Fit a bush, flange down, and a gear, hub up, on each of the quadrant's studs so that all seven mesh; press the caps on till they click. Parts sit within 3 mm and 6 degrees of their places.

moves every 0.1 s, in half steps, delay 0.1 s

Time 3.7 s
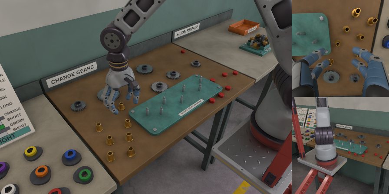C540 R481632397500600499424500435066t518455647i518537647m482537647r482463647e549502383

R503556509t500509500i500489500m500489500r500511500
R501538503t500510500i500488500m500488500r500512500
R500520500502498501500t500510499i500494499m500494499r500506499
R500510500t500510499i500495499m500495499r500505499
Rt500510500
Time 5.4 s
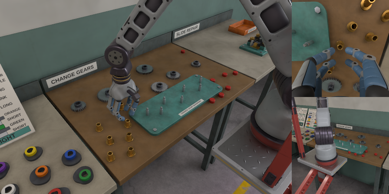C540 R482644399500600500425500434025t518479647i518520647m482520647r482480647e542508386

R500530500
R500524500
R500514500
hold
hold
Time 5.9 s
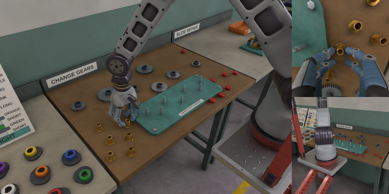C540 R482651399500600500425500434025t518479647i518520647m482520647r482480647e538512386

hold
R500502500t500504500i500496500m500496500r500504500
R500504500t500506500i500495500m500495500r500505500
Rt500506500i500495500m500495500r500505500
Rt500506500i500495500m500495500r500505500
Rt500502499i500498499m500499499r500501499
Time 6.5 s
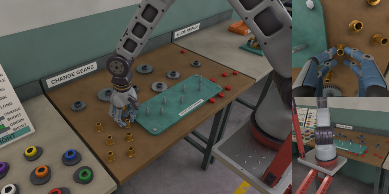C540 R482651399500600500425500434016t518485647i518516647m482516647r482484647e537512386

Rt500504498i500493497m500495498r500505498
Rt500506497i500490496m500493497r500507497
R500498500i500491497
R502484501i500491497m500496499r500504499
R503468502t500506498
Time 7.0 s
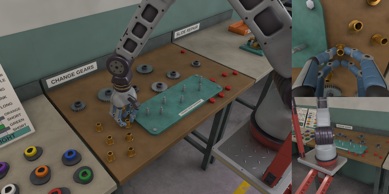C540 R482651399500600500425500434013t518486647i518515646m482508644r482492644e537512386

R516446508
R529432517
R549434531
R564452541
R567474540
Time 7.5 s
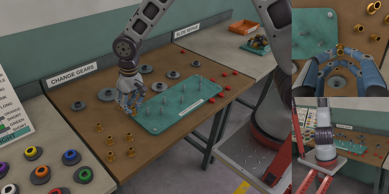C540 R489637403499600500425499434013t518486647i518515646m482508644r482493644e548503387

R559490535501502498500
R539506524
R523512513
R508512506
hold
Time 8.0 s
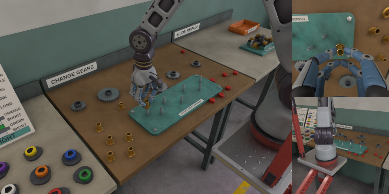C540 R500636410500600500424500435013t518486647i518515646m482508644r482492644e556499390

R500502500
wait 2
R502504501
R503508499
R503512499
R500516500
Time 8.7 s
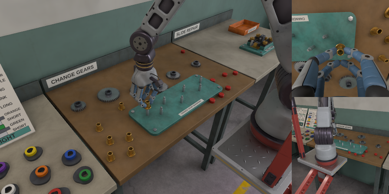C540 R501637410500600500424500435013t518486647i518515646m482508644r482492644e555499390

R500516500
R500514500
R500518500
R500524500
R500526500
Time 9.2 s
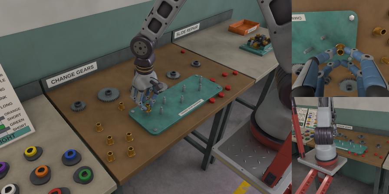C540 R501642410500600500424500435013t518486647i518515646m482508644r482492644e552501391

R500526500
R500520500
R500514500
hold
hold
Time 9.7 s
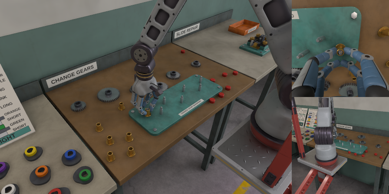C540 R501647410500600500424500435013t518486647i518515646m482508644r482492644e549504392

hold
R500500500
Rt500505498i500493498
R500498500t500502500i500498500
Rt500499500i500501500m500501500r500499500
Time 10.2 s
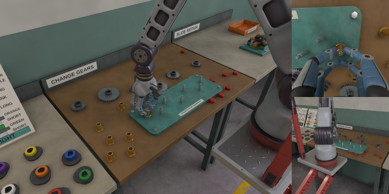C540 R501648410500600500424500435013t518486647i518515646m482508644r482492644e548505393

hold
R500498500t500499499m500502500r500498500
Rt500499500i500501500
Rt500497500i500503500m500504500r500496500
Rt500495500i500505500m500508501r500492501
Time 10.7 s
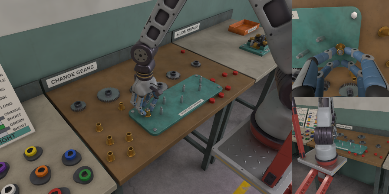C540 R501647410500600500424500435018t518484647i518517647m482509644r482491644e549504392

R500498500t500496500i500504500m500509502r500491502
R500484500i500501500m500507502r500493502
R498466499m500504501r500496501
R491456489m500502501r500498501
R477456477
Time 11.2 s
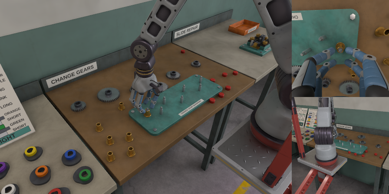C540 R501643410500600500424500435025t518479647i518521647m482519646r482481646e551503392

R455464455m500501500r500499500
R434472436m500501500
R422486423
R418496421
R418508421
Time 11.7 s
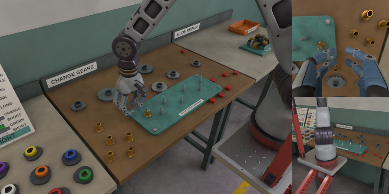C540 R486635396500600501424501435025t518479647i518521647m482520647r482480646e550502384

R420514422497498501500
R431526434
R445532449
R466536468
R484530484
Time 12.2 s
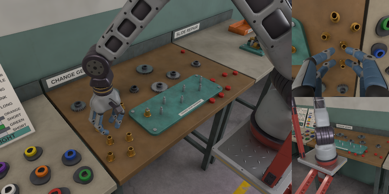C540 R469641379501600500425500434025t518479647i518521647m482520647r482480646e537511375

R494520494
R498508499
R500502500
hold
hold
hold
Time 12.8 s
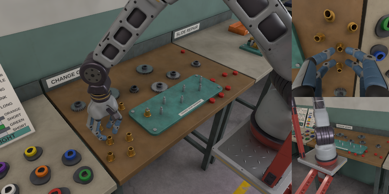C540 R467645378500600500425500434025t518479647i518521647m482520647r482480646e534514374

hold
R499512502
R498522503
R498528503
R499524502
R500516500
R500510500
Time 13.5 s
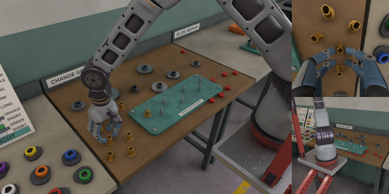C540 R467649378500600500425500434025t518479647i518521647m482520647r482480646e531517375

hold
hold
hold
R500502500t500502500i500498500m500498500r500501500
Rt500505500i500495500m500495500r500504500
R500502500t500505500i500495500
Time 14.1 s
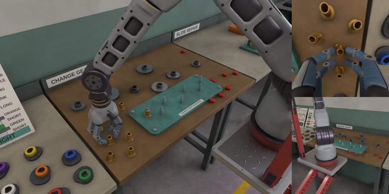C540 R467651378500600500425500434024t518480647i518520647m482520647r482480646e531518375

Rt500505500i500494500m500495500r500504500
Rt500505500i500494500m500495500r500504500
Rt500501500i500499500m500495500r500504500
Rt500502499i500497499m500499500r500501500
R500498500t500506498i500492497m500495498r500504499
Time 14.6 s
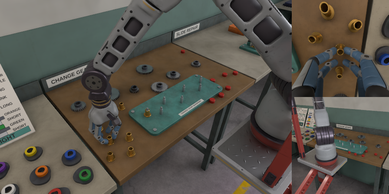C540 R467651378500600500425500434015t518485648i518516648m482512647r482486646e531518375

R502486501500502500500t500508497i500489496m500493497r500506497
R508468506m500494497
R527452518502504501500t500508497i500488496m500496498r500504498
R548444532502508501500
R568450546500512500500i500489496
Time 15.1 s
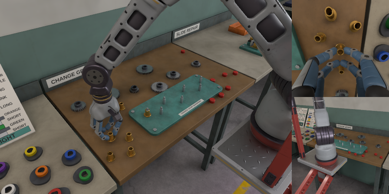C540 R469645380500600500424500435013t518486647i518515647m482506644r482492644e535514375

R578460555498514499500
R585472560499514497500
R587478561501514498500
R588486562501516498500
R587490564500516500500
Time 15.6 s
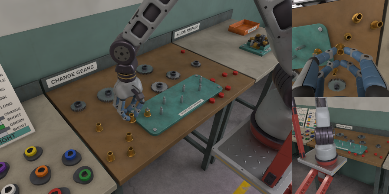C540 R489636393500600500417500444013t518486647i518515647m482506644r482492644e550501382

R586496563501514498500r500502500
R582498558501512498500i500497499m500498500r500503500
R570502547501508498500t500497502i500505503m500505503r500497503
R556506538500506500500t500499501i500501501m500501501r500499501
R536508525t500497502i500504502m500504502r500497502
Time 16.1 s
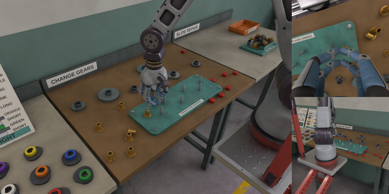C540 R510634408500600500411500454000t518492645i518507645m482507645r482492645e563495388

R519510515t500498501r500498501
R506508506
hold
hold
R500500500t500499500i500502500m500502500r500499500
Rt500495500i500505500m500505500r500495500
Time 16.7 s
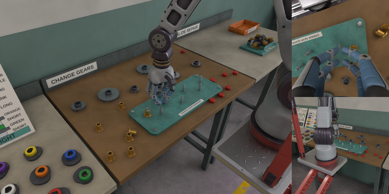C540 R515636412500600500410500455006t518489647i518511647m482511647r482489647e564495391

Rt500492500i500508500m500508500r500492500
Rt500492500i500508500m500508500r500492500
hold
hold
hold
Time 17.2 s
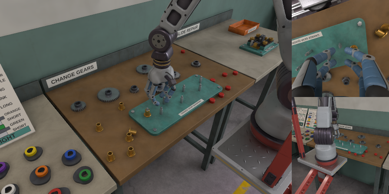C540 R515636412500600500410500455024t518480647i518519647m482519647r482481647e564495391

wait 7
R486496503
R468492505
R441492508
R420494511
R402496516
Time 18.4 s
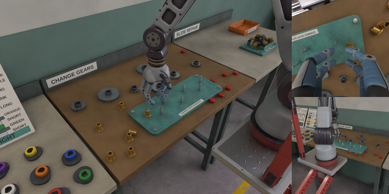C540 R509635413500600500410500455025t518479647i518520647m482520647r482480647e561496391

R397498517
R392500516
R392500516
R391502518
R394502518
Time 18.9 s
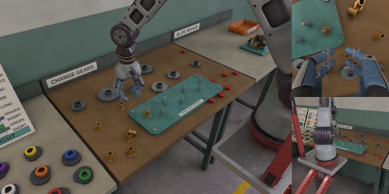C540 R483635417501600500410500456025t518479647i518520647m482520647r482480647e547506394

R392506516
R394506518
R394510518
R394510518
R394514518
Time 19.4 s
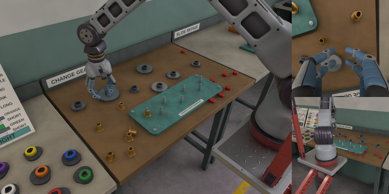C540 R455636422501600500410501456025t518479647i518520647m482520647r482480647e531522396

R398516515
R411520514
R427524511
R454526507
R475524505
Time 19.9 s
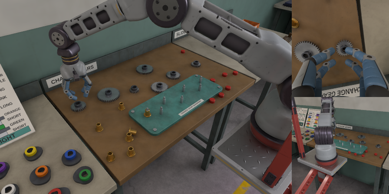C540 R432641426501600500410501456025t518479647i518520647m482521647r482480647e516546399

R491514503
R496508502
hold
hold
hold
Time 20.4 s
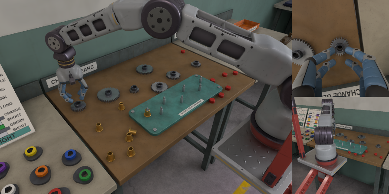C540 R428644426500600500410500456025t518479647i518520647m482521647r482480647e514552400

R500486500
R500472500
R501456498
R501452498
R500456500
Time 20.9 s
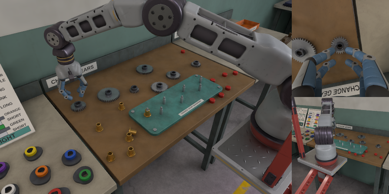C540 R428640426500600500410500456025t518479647i518520647m482521647r482480647e515549399

R500472500
R500486500
R500494500
hold
hold
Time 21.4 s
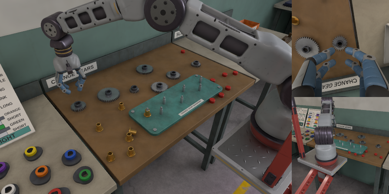C540 R428633426500600500410500456025t518479647i518520647m482521647r482480647e516547399

B500504500
B500514500
B500524500
B500525500
B500515500
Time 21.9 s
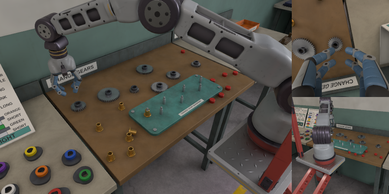C540 R423633422500600500410500456025t518479647i518520647m482521647r482480647e512547396

hold
B500499500
B500501500
B500503500
B500505500
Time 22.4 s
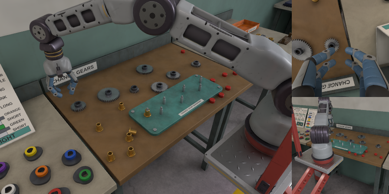C540 R421633420500600500410500456025t518479647i518520647m482521647r482480647e509547393

B500506500
B500507500
B500508500
B500508500
B499509500
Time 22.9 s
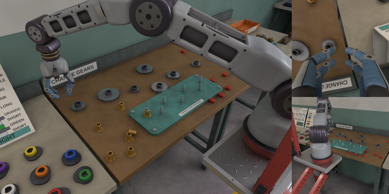C540 R419633418500600500410500456025t518479647i518520647m482521647r482480647e507547391

B499510500
B500511500
B500511500
B500511500
B500511500
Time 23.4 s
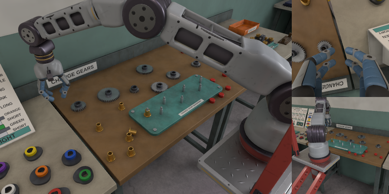C540 R415633415500600500410500456025t518479647i518520647m482521647r482480647e503547388

B500511499
B500511500
B500511500
B500511500
B500511500
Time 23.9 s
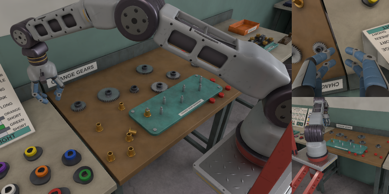C540 R411633411500600500410500456025t518479647i518520647m482521647r482480647e499547384

B499510500
B499510500
B500509500
B501509500
B500507500
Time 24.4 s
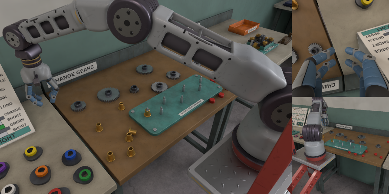C540 R407633408500600500410500456025t518479647i518520647m482521647r482480647e495547381

B499507500
B500506500
B501505500
B500503500
B499502500
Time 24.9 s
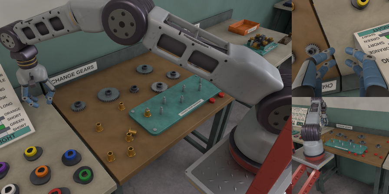C540 R404633406500600500410500456025t518479647i518520647m482521647r482480647e492547378

B500502500
hold
hold
B500501500
hold
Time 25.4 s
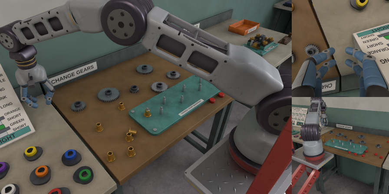C540 R404633405500600500410500456025t518479647i518520647m482521647r482480647e492547378

B500502500
B499503500
B500504500
B500504500
B500504500
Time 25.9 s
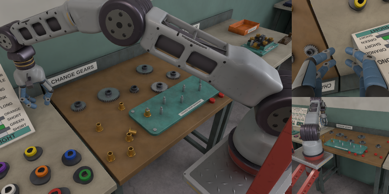C540 R403633404500600500410500456025t518479647i518520647m482521647r482480647e491547377

B500505500
B500505500
B500505500
B500505500
B500506499
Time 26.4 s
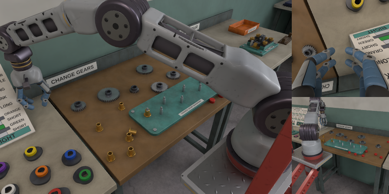C540 R401633403500600500410500456025t518479647i518520647m482521647r482480647e489547376

B500506500
B500506500
B499505500
B500505500
B500505500
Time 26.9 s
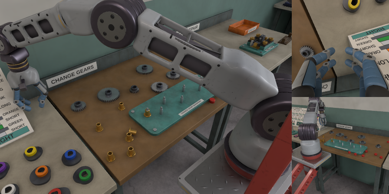C540 R399633401500600500410500456025t518479647i518520647m482520647r482480647e487547374

B500505500
B500504500
B500504500
hold
B500503500
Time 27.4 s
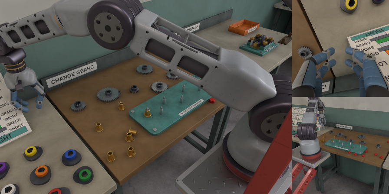C540 R397633399500600500410500456025t518479647i518520647m482520647r482480647e485547372

hold
hold
B500501500
hold
hold
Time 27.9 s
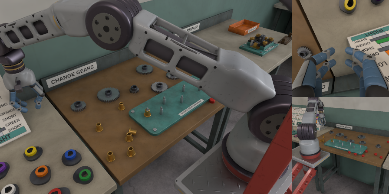C540 R397633399500600500410500456025t518479647i518520647m482520647r482480647e484547372

hold
R504494483
R509490462
R514490432
R518502409
R521514394
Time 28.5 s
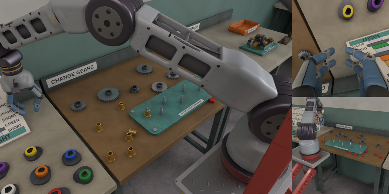C540 R398632392500600500410500456025t518479647i518520647m482520647r482480647e486541368

R521526394
R519540411
R514548432
R509546462
R502536482
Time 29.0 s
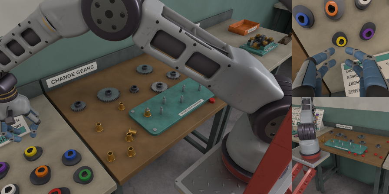C540 R403639368500600501410500456025t518479647i518520647m482520647r482480647e487534356

R501522496
hold
R500502500
hold
hold
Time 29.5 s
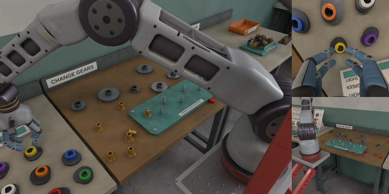C540 R404644366500600500410500456025t518479647i518520647m482520647r482480647e486536355

hold
R500492500
R500486500
R500492500
R500502500
R500506500
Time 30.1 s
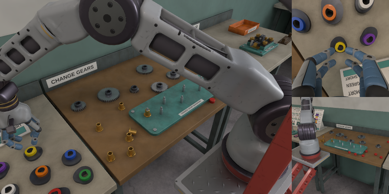C540 R404643366500600500410500456025t518479647i518520647m482520647r482480647e487535355

hold
hold
hold
R500502500
hold
hold
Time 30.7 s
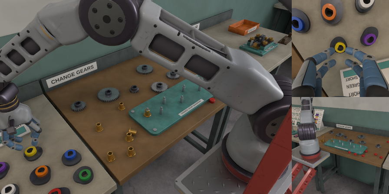C540 R403644366500600500410500456025t518479647i518520647m482520647r482480647e486536355

hold
R500486500
R501474498
R510472500
R525482502500502500500
R553488507500506500500
